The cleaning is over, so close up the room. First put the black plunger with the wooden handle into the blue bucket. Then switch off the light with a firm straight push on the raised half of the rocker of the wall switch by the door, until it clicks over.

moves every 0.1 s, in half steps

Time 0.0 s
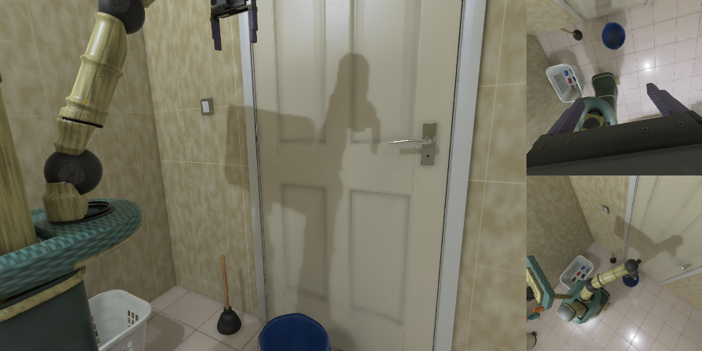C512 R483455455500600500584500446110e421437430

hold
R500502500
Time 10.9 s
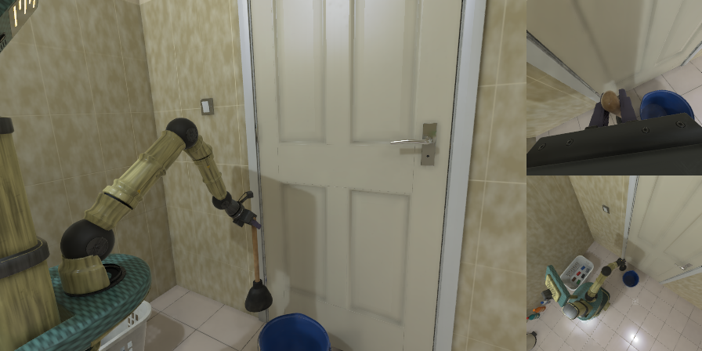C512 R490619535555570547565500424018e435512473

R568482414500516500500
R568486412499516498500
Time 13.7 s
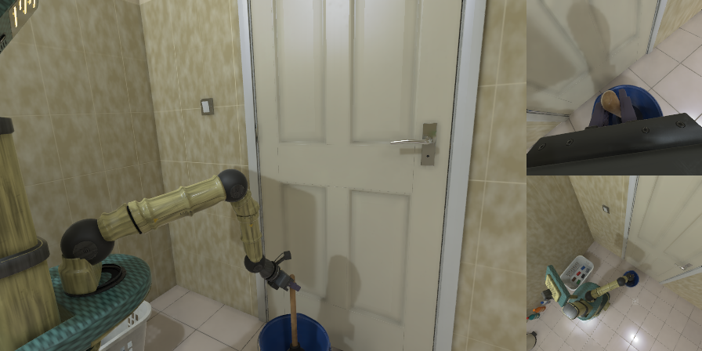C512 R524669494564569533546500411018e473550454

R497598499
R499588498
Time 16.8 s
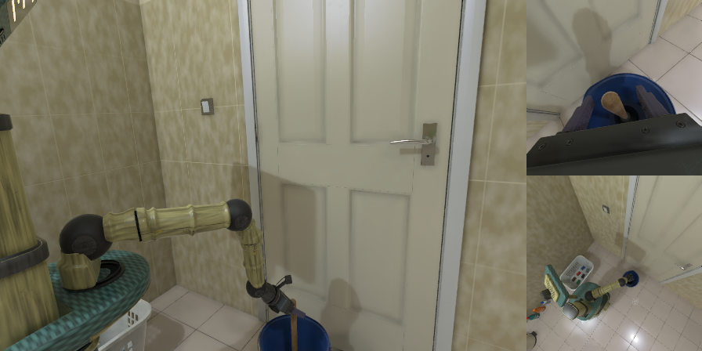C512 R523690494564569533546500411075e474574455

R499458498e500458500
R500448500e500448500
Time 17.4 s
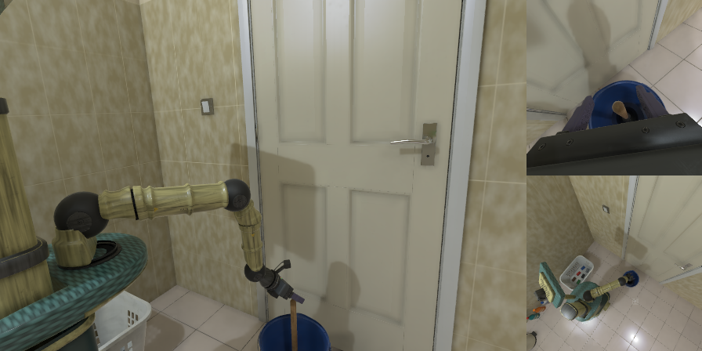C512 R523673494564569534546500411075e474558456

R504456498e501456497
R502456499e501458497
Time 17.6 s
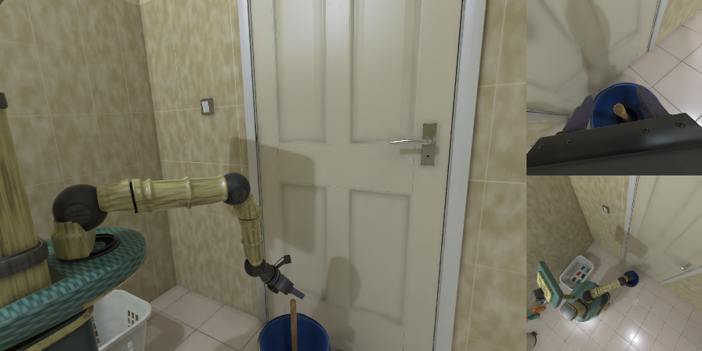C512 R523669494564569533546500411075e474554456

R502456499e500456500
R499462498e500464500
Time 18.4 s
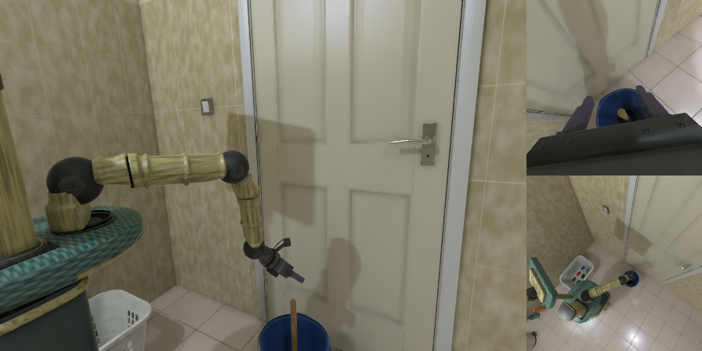C512 R523652494564569533546500411075e475537456

R498454501e500456500
R498456501e500456500
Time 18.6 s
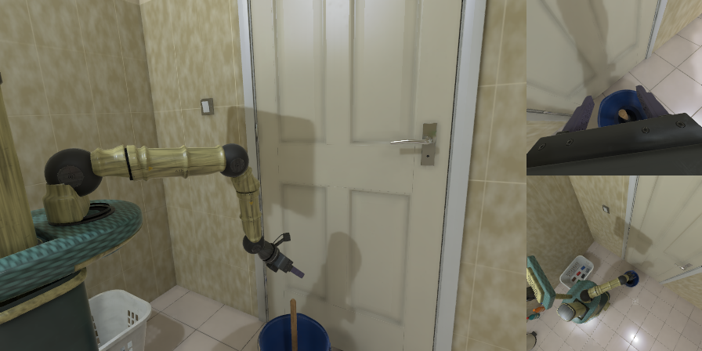C512 R523647494564569533546500411075e475532456

R500460500e500460500
R500464496e500464500
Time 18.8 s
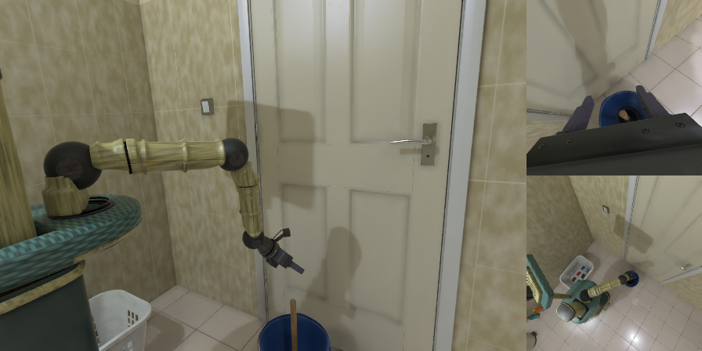C512 R523643494564569533546500411075e475528456

R500466496e500468500
R501476502e499476498
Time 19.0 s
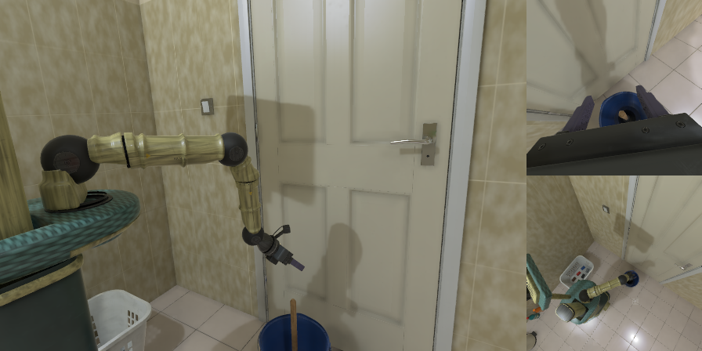C512 R524640493564569533546500411075e475524455

R498488505
R497496503
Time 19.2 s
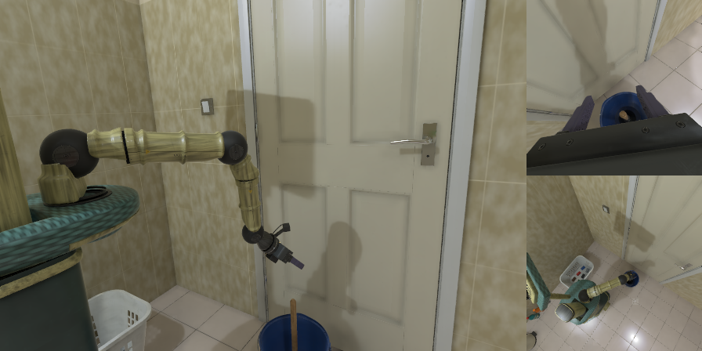C512 R523639494564569533546500411075e474523455

hold
hold
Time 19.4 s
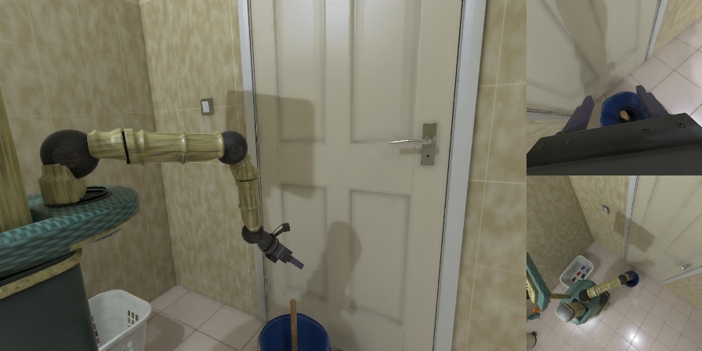C512 R523639494564569533546500411075e474523456

R502498499
hold
R495492504
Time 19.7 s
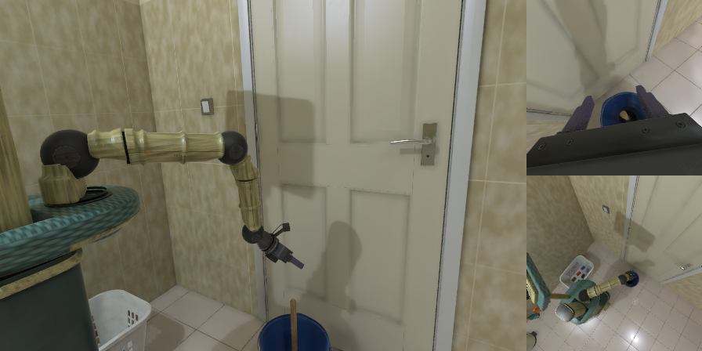C512 R523639494564569533546500411075e474523456

R486478513502498499500
R471460528503496497496
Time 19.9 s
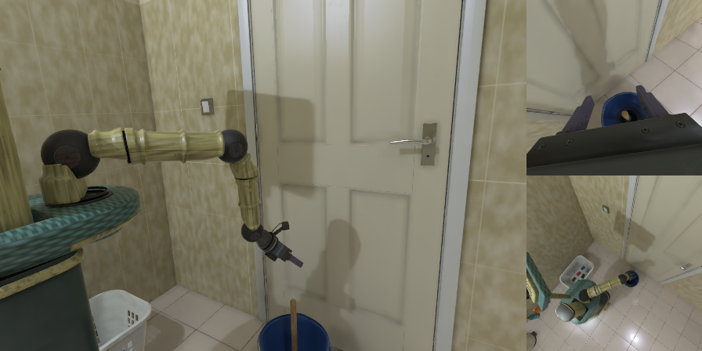C512 R522637496564569534547501412075e474521457

R458442539503496497500
R450426554505494496483
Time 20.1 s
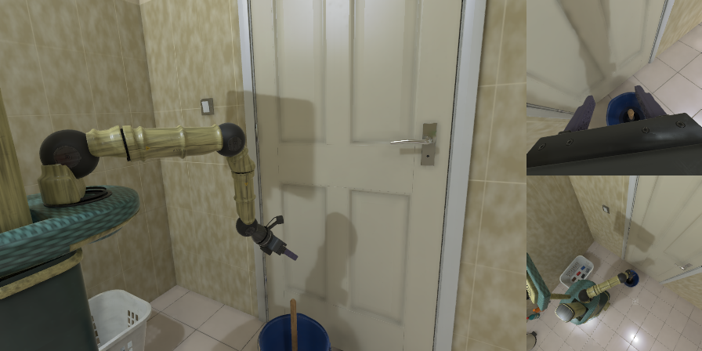C512 R517631500564568536548501412071e472515460

R442416561506492495500
R437412564507490492487
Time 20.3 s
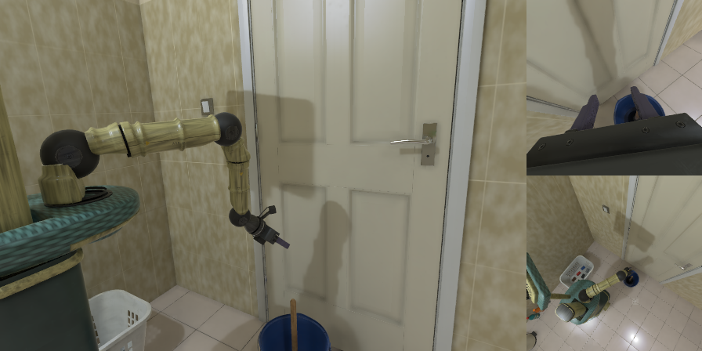C512 R513624505564566539550502414057e470507464

R436410567509490491500
R437410568509490491486
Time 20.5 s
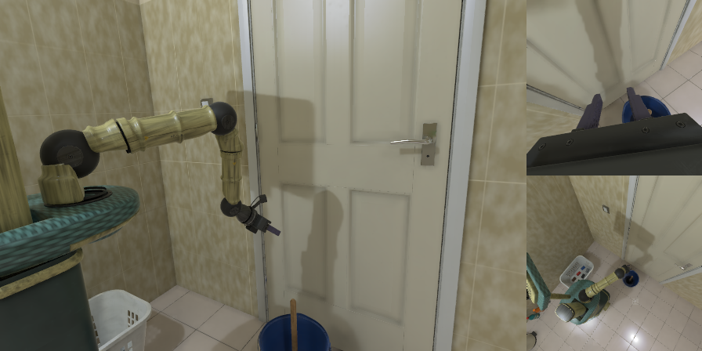C512 R504612514565562544554503416044e466500467

R437408568509488491500e467438524
R435408569509488491486e462438524
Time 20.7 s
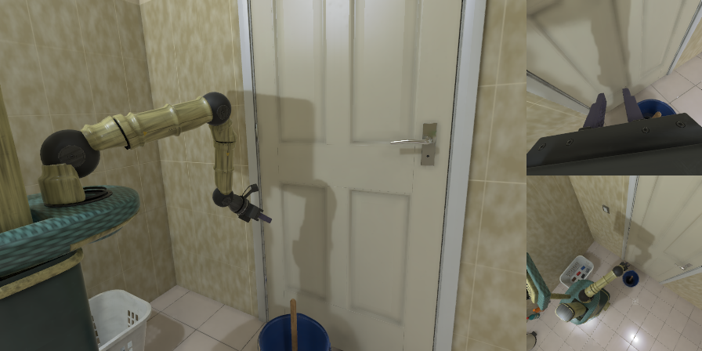C512 R497602521565558549558504419030e462493470

R434410567511486491500
R433410570511486491490
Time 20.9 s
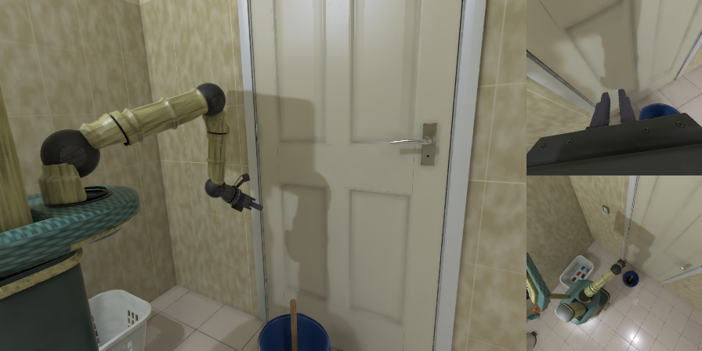C512 R492595527564555553561505421016e458486473

R435408569513486490500
R435408569512486488495
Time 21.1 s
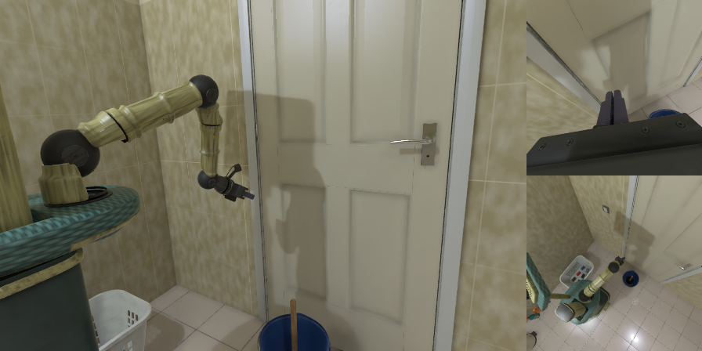C512 R483582537563549560566506425002e453480475

R434408567512486488500
R433406566512486488500
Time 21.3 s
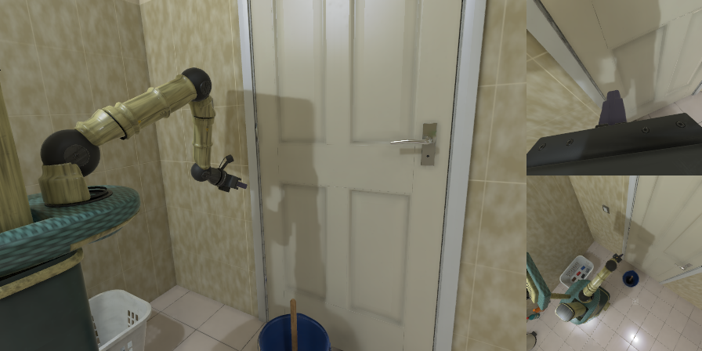C512 R476572544562544565570506429000e447474477

R434408567513486490500e457454506
R434408572513484490500
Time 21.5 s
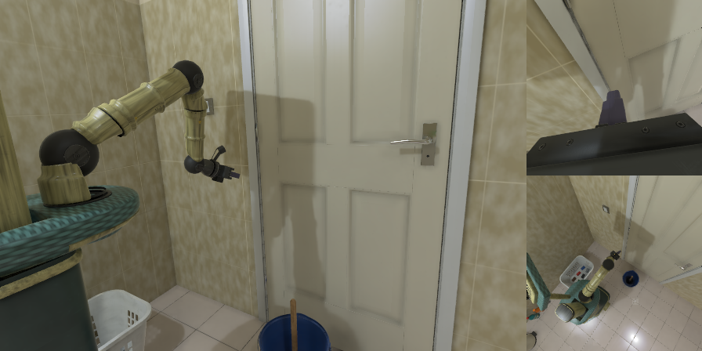C512 R470565549561539569573506432000e442469478

R433408570512484488500
R432406568510486489500
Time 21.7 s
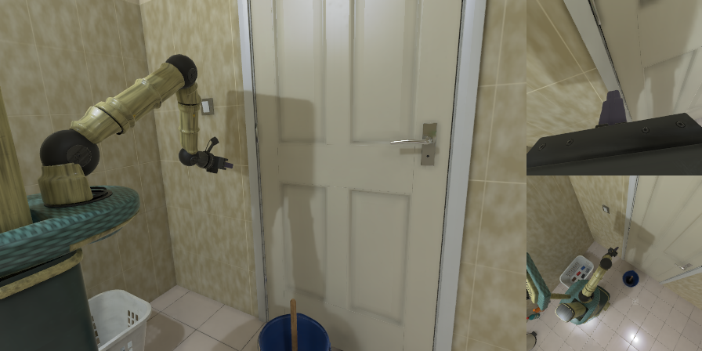C512 R461552559557532576578506438000e437464479

R434408567511486491500
R435408565511486491500
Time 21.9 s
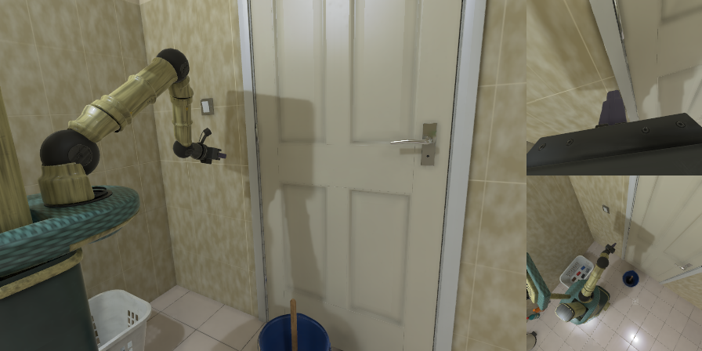C512 R454542566554527580582506443000e431460479

R435408565512486488500
R433408566510488489500e461474502
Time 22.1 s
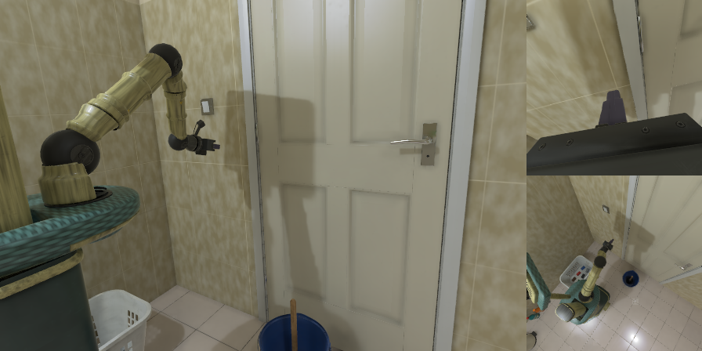C512 R446532574551521584585505447000e426456479

R435408565511488491500
R435408565509488491500
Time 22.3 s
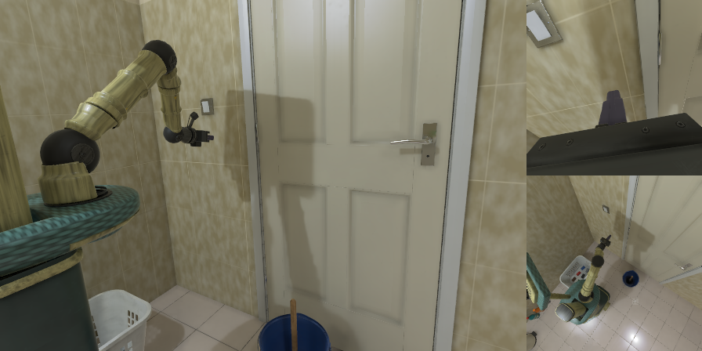C512 R439522581548516586587504451000e422454479

R436408567509488491500
R434410567510490493500
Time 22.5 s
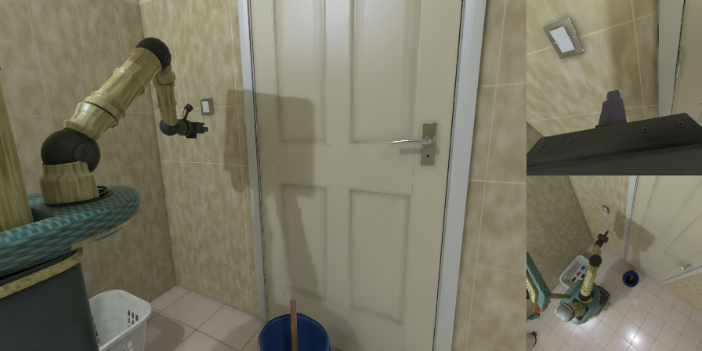C512 R432512588544512589589502455000e417452480

R436410567508490494500
R442412570506492493500
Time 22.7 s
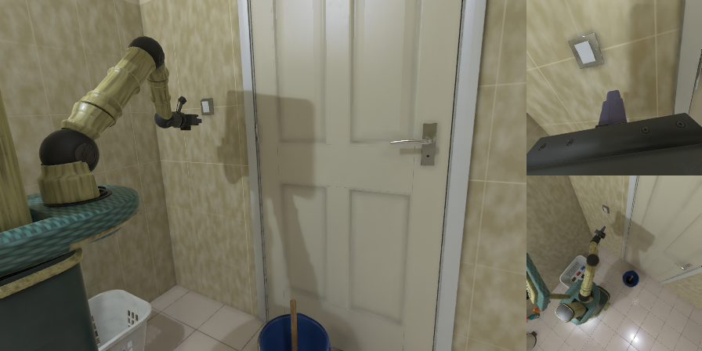C512 R424503596541508591591502459000e412451481

R450416569506494493500
R458428563505494496500
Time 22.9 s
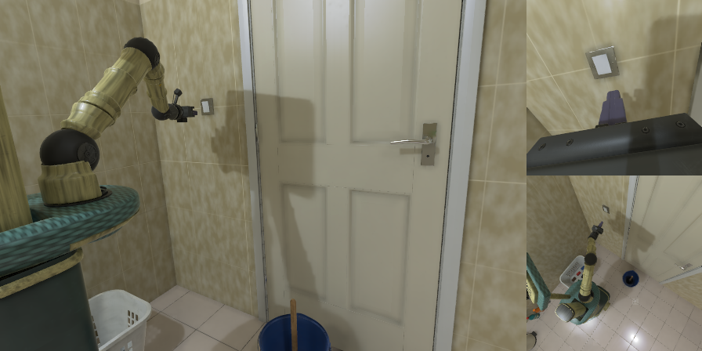C512 R419493604539505592592500461000e408451483

R470442555
R481458546
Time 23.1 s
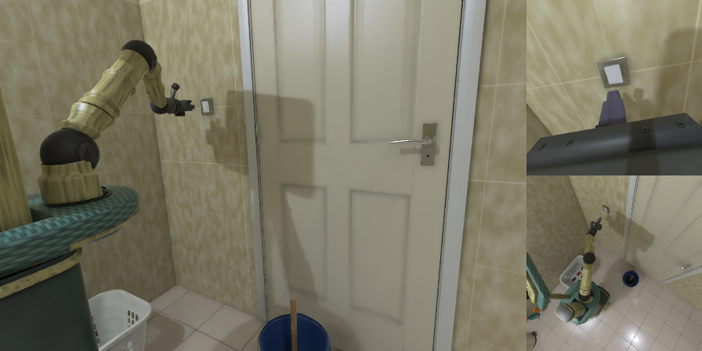C512 R415487610538504592593500462000e405452485

R492474535
R499486522
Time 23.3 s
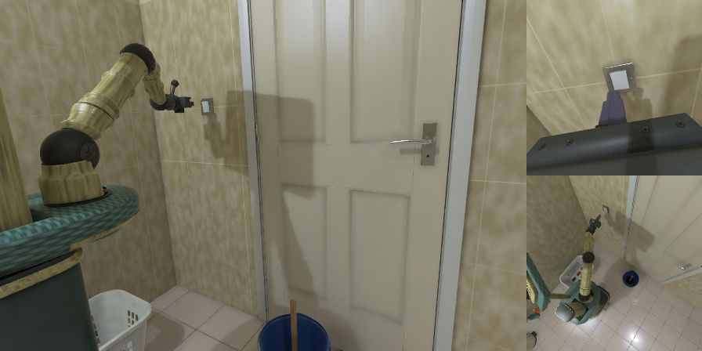C512 R414484614538504593593500462000e403454487

R502494510
R498498501
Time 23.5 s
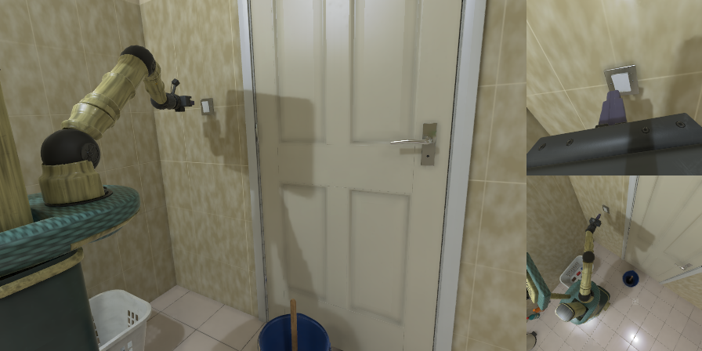C512 R414483616538504593593500462000e403455488

R498500496
R498498496
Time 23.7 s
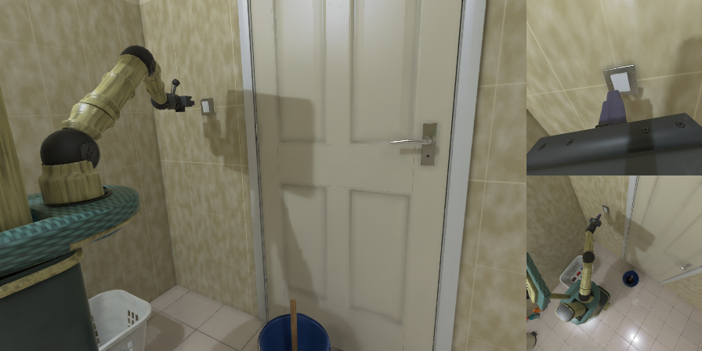C512 R415483615538504592593500462000e403455487

R505502511
R513504529
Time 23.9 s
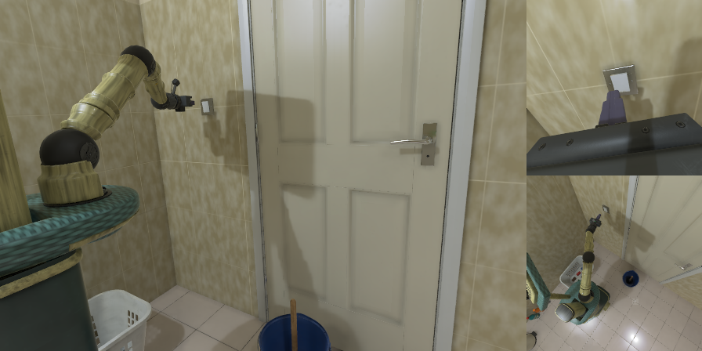C512 R415483616538504593593500462000e403456488

R520504544
R527504554502500499500e507558539
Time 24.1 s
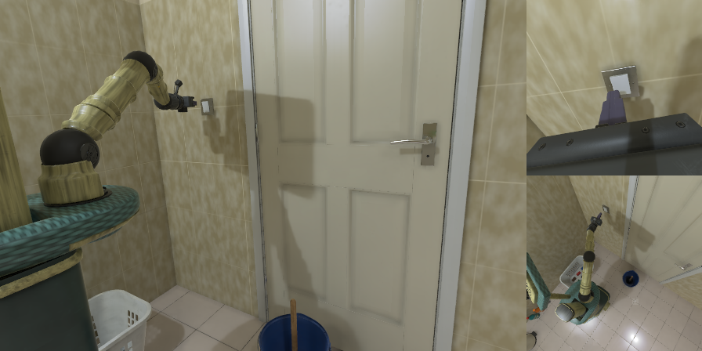C512 R417484621538504593593500462000e403460491

R532504556
R536502550
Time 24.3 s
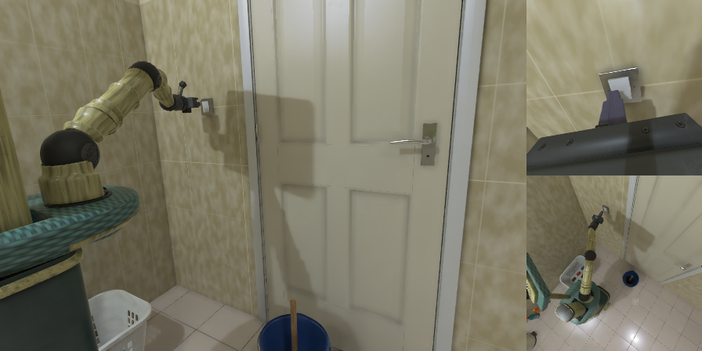C512 R421484627538504593593500462000e404467496

R526498537
R518498525
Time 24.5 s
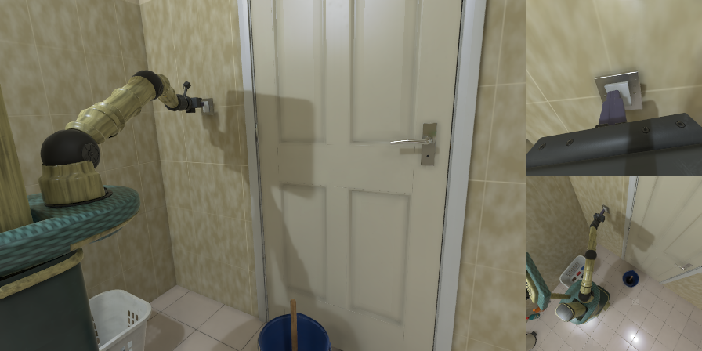C512 R423484631538503593593500462000e403473499

R513498518
R511496515
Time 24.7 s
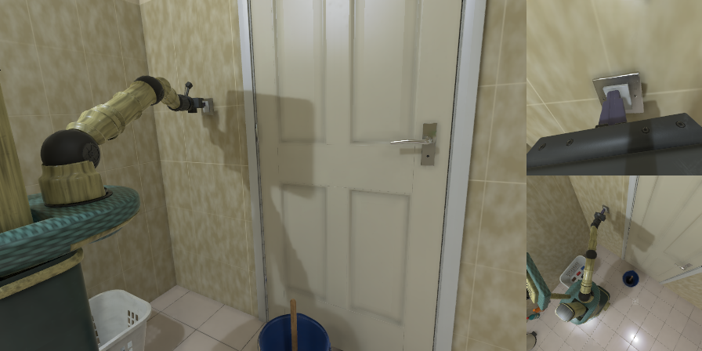C512 R424484634537503593593500463000e402476501

R510498513
R510500508
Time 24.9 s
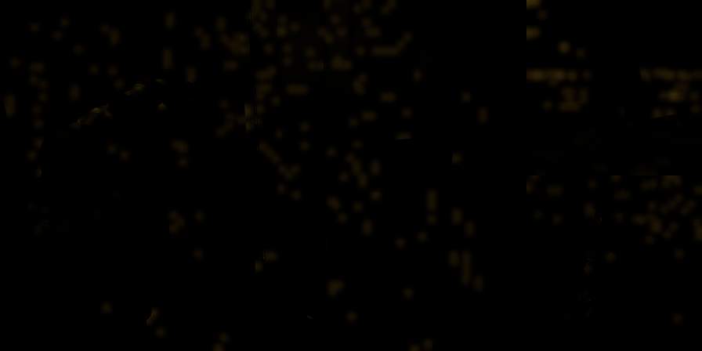C512 R425484635537504593593500463000e402479502

R509500505
hold
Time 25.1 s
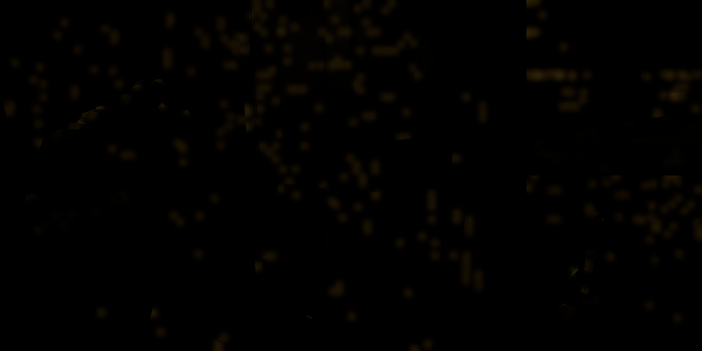C512 R425484635537504593593500463000e402479502

hold
R501500493
